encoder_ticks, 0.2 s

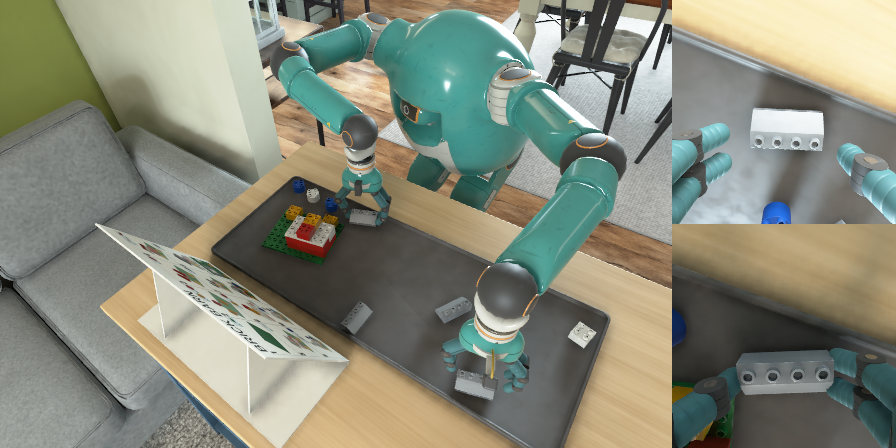R joints 131 24 -85 85 101 -83 -39, 454 115 33, 1 0 -100, -60 80 -1, 57, tips 0 -36 145, 12 38 146, -12 38 146. L joints 119 86 -95 56 -73 87 -63, 577 547 60, -1 1 -100, 53 -85 -1, 76, tips 0 47 146, 12 -46 147, -12 -45 147. Torso joints 337. Base. Camera 921 679 775, -39 -57 -72, -77 63 -8
3541,2322,1085,3013,3198,1104,1606,57,0,-36,145,12,38,146,-12,38,146,3404,3025,967,2687,1219,3038,1331,76,0,47,146,12,-46,147,-12,-45,147,337,0,0,2048

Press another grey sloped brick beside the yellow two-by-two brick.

3574,2331,1092,3002,3230,1086,1615,42,0,-1,133,12,9,139,-12,9,140,3409,3027,968,2687,1217,3042,1331,76,0,47,146,12,-47,147,-12,-46,147,334,0,0,2048
